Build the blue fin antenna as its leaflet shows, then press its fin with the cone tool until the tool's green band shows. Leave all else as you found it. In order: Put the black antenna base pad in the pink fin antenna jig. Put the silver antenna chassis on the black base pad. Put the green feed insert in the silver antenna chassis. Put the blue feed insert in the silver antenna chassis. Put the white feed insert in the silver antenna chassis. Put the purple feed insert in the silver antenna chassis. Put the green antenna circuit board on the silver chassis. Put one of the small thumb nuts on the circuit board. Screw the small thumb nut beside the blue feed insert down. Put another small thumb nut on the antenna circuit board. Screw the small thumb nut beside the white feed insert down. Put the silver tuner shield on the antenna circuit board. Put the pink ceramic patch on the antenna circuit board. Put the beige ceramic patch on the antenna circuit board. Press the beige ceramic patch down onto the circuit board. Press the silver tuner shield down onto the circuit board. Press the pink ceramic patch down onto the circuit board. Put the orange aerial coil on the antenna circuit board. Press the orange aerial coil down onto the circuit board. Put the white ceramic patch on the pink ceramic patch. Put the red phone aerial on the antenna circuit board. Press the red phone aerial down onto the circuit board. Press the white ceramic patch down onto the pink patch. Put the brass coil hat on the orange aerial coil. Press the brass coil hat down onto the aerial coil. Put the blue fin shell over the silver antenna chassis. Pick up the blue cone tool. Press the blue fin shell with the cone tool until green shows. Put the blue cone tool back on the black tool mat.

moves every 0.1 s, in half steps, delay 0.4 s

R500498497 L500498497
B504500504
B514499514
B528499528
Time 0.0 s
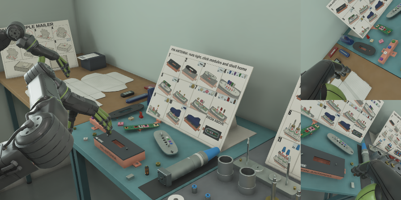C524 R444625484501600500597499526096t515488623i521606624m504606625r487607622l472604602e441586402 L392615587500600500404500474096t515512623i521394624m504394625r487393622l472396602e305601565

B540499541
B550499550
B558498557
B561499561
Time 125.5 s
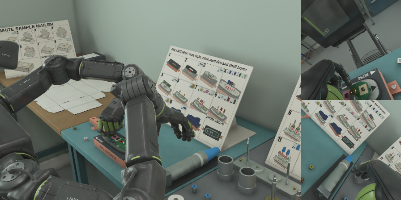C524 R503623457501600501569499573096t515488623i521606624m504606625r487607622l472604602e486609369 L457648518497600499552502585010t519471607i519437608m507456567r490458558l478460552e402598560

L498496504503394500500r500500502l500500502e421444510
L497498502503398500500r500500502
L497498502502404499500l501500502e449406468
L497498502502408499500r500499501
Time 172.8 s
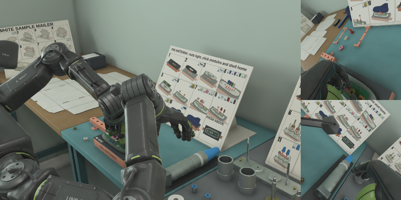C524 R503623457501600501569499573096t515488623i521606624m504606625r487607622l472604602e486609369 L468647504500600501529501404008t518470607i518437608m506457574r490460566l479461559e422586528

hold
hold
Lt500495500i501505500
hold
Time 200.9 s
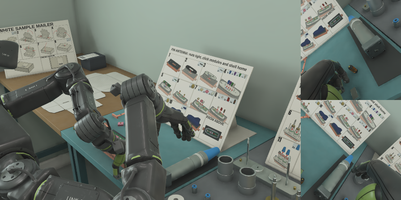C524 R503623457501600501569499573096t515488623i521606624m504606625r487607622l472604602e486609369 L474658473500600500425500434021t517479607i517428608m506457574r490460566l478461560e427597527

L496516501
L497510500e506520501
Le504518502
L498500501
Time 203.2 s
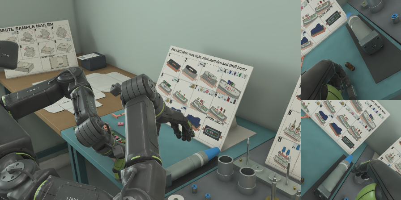C524 R503623457501600501569499573096t515488623i521606624m504606625r487607622l472604602e486609369 L474661473500600500424500435009t517472606i518438608m506457573r490460565l479461560e427601527

L498478501m500500497r500500497
L498482501i501507497m500500497r500500497l500500498
hold
L498496501m500500497r500499498l500500498
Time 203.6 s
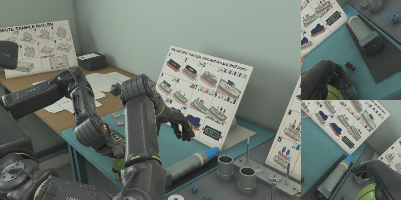C524 R503623457501600501569499573096t515488623i521606624m504606625r487607622l472604602e486609369 L474660473500600500424500435008t518471607i518438608m506457569r490460561l479461556e427600527

hold
hold
L496476505m500499498r499499499l500499499
L493454515
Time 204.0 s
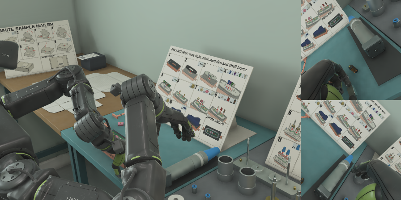C524 R503623457501600501569499573096t515488623i521606624m504606625r487607622l472604602e486609369 L474657473500600500424500435008t518470607i518438608m506457566r491460558l479461553e427599527

L485442538502504499500e475466533
L480440561500506500500m500499499r500499499l500499499e455444550
L476446582500506500500e441448568
L471458593501508502500e438474578
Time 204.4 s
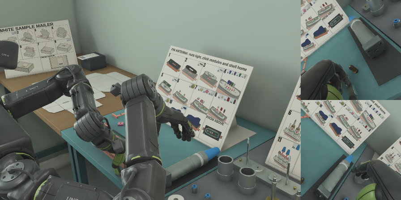C524 R503623457501600501569499573096t515488623i521606624m504606625r487607622l472604602e486609369 L474654474500600500424500434008t518470607i518438608m506456563r490459557l479460552e426597529

L469472597501508502500e434494583
L470480598501508502500e432502579
L472496587501506502500e438512568
L478510568500504500500e450518554
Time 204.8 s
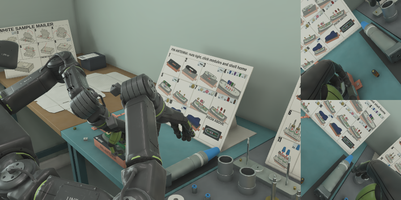C524 R503623457501600501569499573096t515488623i521606624m504606625r487607622l472604602e486609369 L470643488500600500422500438009t518470607i518438608m506455562r490458556l478459551e414588543

L486526542
L494530519501502502500
L496522505
L496506501500500500500
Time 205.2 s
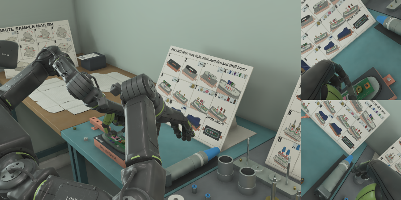C524 R503623457501600501569499573096t515488623i521606624m504606625r487607622l472604602e486609369 L464641508499600500419500442009t518470607i518438608m506455562r490458556l478459551e401591558

hold
hold
hold
L498500501501498502500
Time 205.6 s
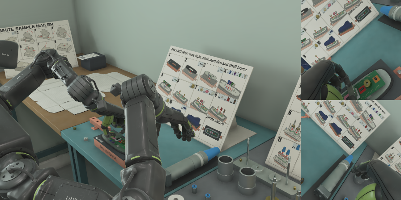C524 R503623457501600501569499573096t515488623i521606624m504606625r487607622l472604602e486609369 L463646511498600501418499443009t518470607i518438608m506455562r490458556l478459551e400593560

L497504500
L497504500
L497504502
L498502504
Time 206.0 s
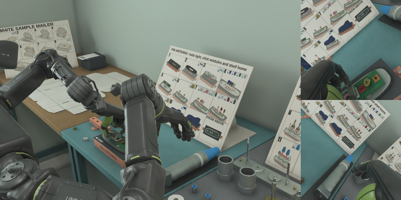C524 R503623457501600501569499573096t515488623i521606624m504606625r487607622l472604602e486609369 L462646512498600501418499443009t518470607i518438608m506455562r490458556l478459551e400593560

L498502504
L498502504
L497502502
L497502500
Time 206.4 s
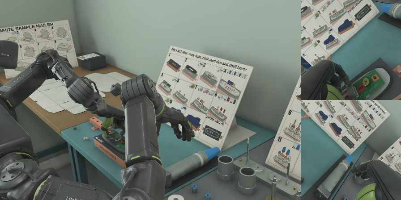C524 R503623457501600501569499573096t515488623i521606624m504606625r487607622l472604602e486609369 L462647512498600501418499442009t518470607i518438608m506455562r490458556l478459551e400594560

hold
L499502498
hold
hold
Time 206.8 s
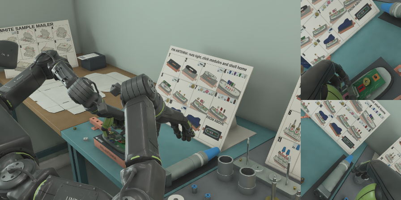C524 R503623457501600501569499573096t515488623i521606624m504606625r487607622l472604602e486609369 L462647512498600501418499442009t518470607i518438608m506455562r490458556l478459551e400594561

hold
Lt499497498i501505497r500499500l500499500
Lt500499499i501502499l500499500
Lt500501500i500499500r500501500l500501500
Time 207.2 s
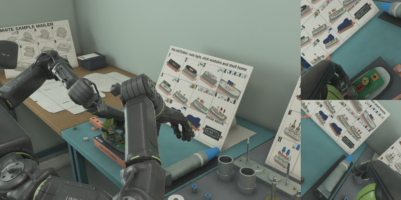C524 R503623457501600501569499573096t515488623i521606624m504606625r487607622l472604602e486609369 L462648512498600501418499442009t518470607i518438608m506455562r490458556l478459551e400594560

Lt500504501i500497500r500501500l500501500
Lt500506501i499495500
Lt499510499i499490499m500501505r500501504l501502502
Lt499506499i499492500m500502507l501501505
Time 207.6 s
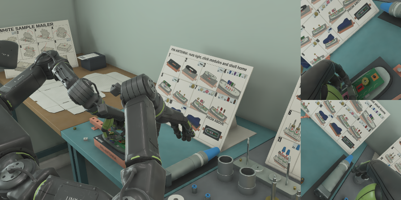C524 R503623457501600501569499573096t515488623i521606624m504606625r487607622l472604602e486609369 L462648512498600501418499442009t518470607i518437608m506455562r490457556l478458551e400594560

Lt499503499m500501508r500501508
L497496502i500499500m500500507l500500503
L496480505500502500500t500499500m500500505l500500502
L497464512499506498500r500500502l500500502
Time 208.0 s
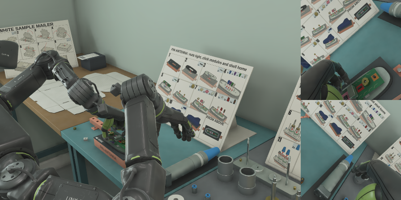C524 R503623457501600501569499573096t515488623i521606624m504606625r487607622l472604602e486609369 L462648512498600501418499442022t517479607i517428608m506456566r490459559l478461553e400594560

L496464532500512497500
L495476558500516500500m500500501r500500501l500500502
L492490585500524500500
L493504602499532498500e407536555
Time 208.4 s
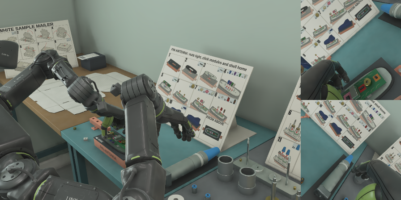C524 R503623457501600501569499573096t515488623i521606624m504606625r487607622l472604602e486609369 L462644513498600501417499444022t517479606i517427608m506457573r490460565l478461557e398593561

L493512609499538498500l501500501e400540550
L493518609499540498500
L492524607499538498500
L492528605499536498500
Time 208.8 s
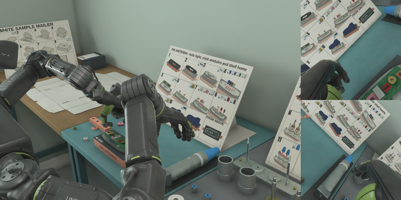C524 R503623457501600501569499573096t515488623i521606624m504606625r487607622l472604602e486609369 L461642530499600501409499459022t517479606i517427608m506457574r490460566l478461559e383598571

L494536591499532498500
L495544575500526497500
L496546545502516499500
L499540518500508500500
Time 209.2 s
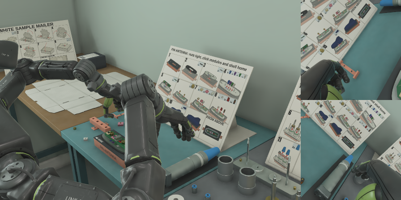C524 R503623457501600501569499573096t515488623i521606624m504606625r487607622l472604602e486609369 L460647553499600500401499486022t517479606i517427608m506457574r490460566l479461560e366608578

L500522503500504500500
hold
hold
L496508498
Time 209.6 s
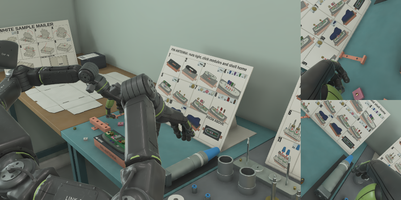C524 R503623457501600501569499573096t515488623i521606624m504606625r487607622l472604602e486609369 L460657564500600499400500500022t517479606i517427608m506457574r490460566l479461560e362614579

L495518496502500499500
L496518498
L499510498
L499506498e500498500
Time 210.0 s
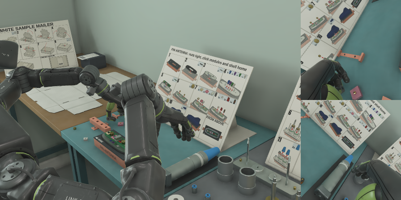C524 R503623457501600501569499573096t515488623i521606624m504606625r487607622l472604602e486609369 L460659564500600500400500500022t517479606i517427608m506457574r490460566l479461560e362615579

Le500496500
hold
hold
Lt500495500i500505500
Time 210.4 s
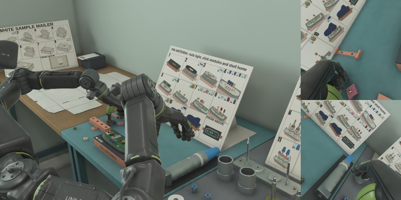C524 R503623457501600501569499573096t515488623i521606624m504606625r487607622l472604602e486609369 L459662563500600500400500500022t517479606i517427608m506457574r490460566l479461560e361616579

hold
Li500505500
Li501505500
Lt500499500i500505500
Lt501499500i501505500
